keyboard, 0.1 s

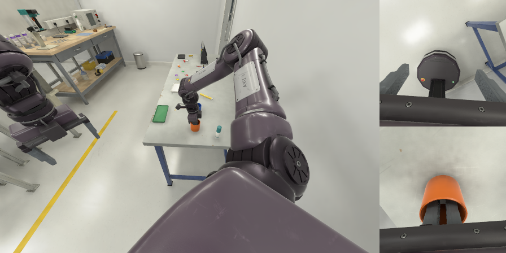R 40 579 547, 17 99 -3, 20 0 98, 9. L -346 322 217, 0 100 0, 65 0 76, 110. Camera 606, 0 73 68, 100 0 0

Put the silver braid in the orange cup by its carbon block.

R> z14
